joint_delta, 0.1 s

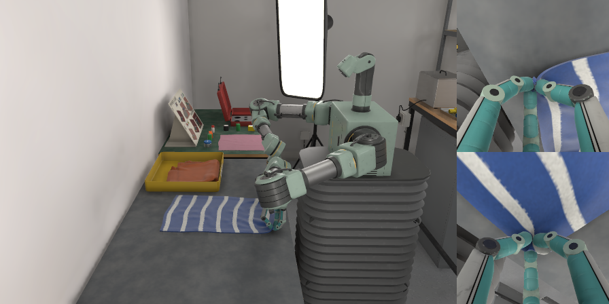R joints 89 28 -114 132 -135 88 -22, 337 -102 729, 4 0 -100, 26 -97 1, 5, tips 0 -10 146, 6 5 145, -12 3 147. L joints 81 32 -105 133 -141 98 89, 336 112 728, 3 0 -100, 97 26 3, 4, tips 0 12 145, 10 -1 147, -4 -6 145. Torso joints 249. Base. Camera 438 1414 1542, 5 -93 -37, -100 -5 -2

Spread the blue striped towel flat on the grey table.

R501503499501500499498543t500477500i524512501m482514499 L500502500500501499498545t500523501i520483499m473489501 B500500500
